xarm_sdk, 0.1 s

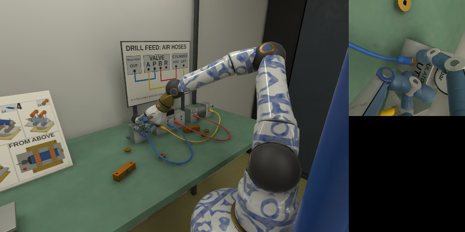R 586 39 912, 50 31 -81, 87 -18 46, 36, tips 0 28 102, 21 12 147, -21 12 146. Base. Camera -73 411 1277, 72 -59 -36, -64 -77 -1
arm.set_servo_cartesian([586.0, 39.2, 911.8, 150.3, -20.9, 89.6])
arm.set_gripper_position(213)
arm.move_thumb(0.0, 28.3, 102.3)
arm.move_index(21.3, 12.3, 146.7)
arm.move_middle(-21.3, 12.1, 146.1)
base.move(0.0, 0.0, 0.0)

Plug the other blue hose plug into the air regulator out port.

arm.set_servo_cartesian([561.2, 38.9, 953.5, 150.3, -20.8, 89.5])
arm.move_thumb(0.0, 28.1, 101.9)
arm.move_index(21.5, 12.1, 146.6)
arm.move_middle(-21.6, 11.7, 145.4)
base.move(-0.1, 0.0, 0.0)
